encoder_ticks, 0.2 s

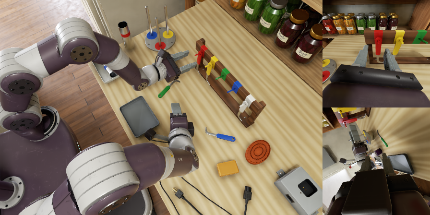R joints -8 42 2 111 -82 -53 125, 499 50 153, 24 83 -49, -26 -44 -86, 35. L joints 2 34 36 93 7 -61 167, 639 236 144, 96 15 -22, 11 -98 -19, 46. Torso joints 717. Camera 398 -247 831, 8 44 -89, 92 -38 -10
1958,2531,2069,3314,1121,1441,3471,35,2072,2436,2457,3107,2133,1356,3944,46,717

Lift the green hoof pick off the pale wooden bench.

1958,2530,2070,3316,1122,1439,3470,35,2072,2434,2458,3110,2134,1353,3944,46,718
